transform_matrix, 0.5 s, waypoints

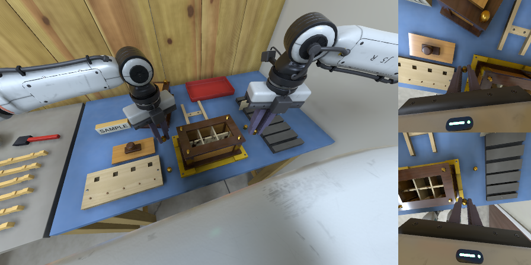R 329 -283 992, 0 0 -100, -30 -96 0, 16. L 436 13 940, -1 0 -100, 33 -94 0, 17. Base. Head -19 54. Camera 139 -24 1340, 56 -19 -81, -32 -95 0
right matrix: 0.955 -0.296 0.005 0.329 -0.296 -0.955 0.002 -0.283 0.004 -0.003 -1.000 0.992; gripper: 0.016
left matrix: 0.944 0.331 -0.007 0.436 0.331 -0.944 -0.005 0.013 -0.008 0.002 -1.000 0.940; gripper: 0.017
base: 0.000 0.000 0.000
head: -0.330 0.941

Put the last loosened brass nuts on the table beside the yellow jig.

right matrix: 0.150 -0.989 0.000 0.326 -0.989 -0.150 -0.001 -0.316 0.001 0.000 -1.000 0.929; gripper: 0.000
left matrix: 1.000 -0.026 0.001 0.436 -0.026 -1.000 0.002 0.020 0.001 -0.002 -1.000 0.877; gripper: 0.000
